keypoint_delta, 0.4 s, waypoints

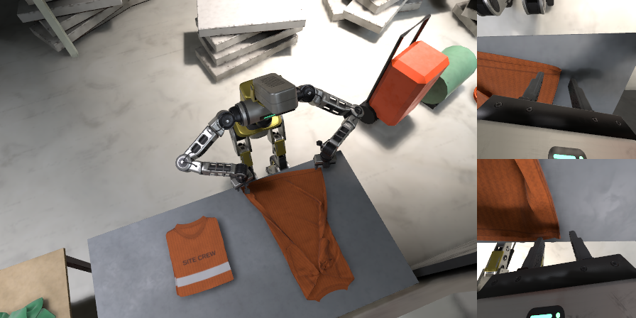R -37 1586 639, 0 100 0, -85 0 -53, 50. L 407 1587 749, 0 100 0, 100 0 10, 49. Base. Camera 2430, -3 89 45, 100 4 0

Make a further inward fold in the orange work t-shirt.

R499528500501500500501500500 L500528500 B500500500
